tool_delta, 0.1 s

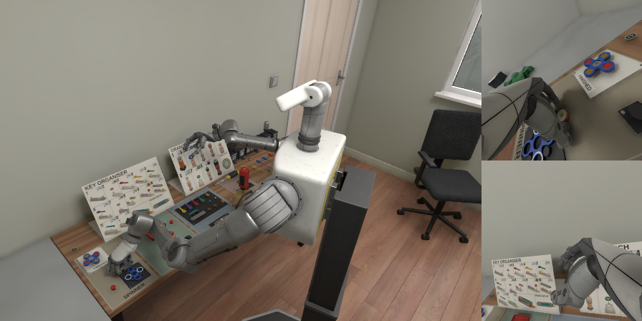R -214 840 1402, -59 64 -49, -64 0 77, 52, tips 13 17 134, 26 85 135, 7 85 135, -11 43 71. L -450 1149 918, -2 100 -2, 64 3 77, 17, tips 16 -27 122, 18 -74 123, 7 -47 81, -11 -44 72. Base. Camera 1152, 3 53 85, 100 -5 0

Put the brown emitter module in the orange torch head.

R500500500500500500501t500500500i500500500m500500500r500500500 L500500501500500500495t501496501i500504501m501500500r500501499 B500500500
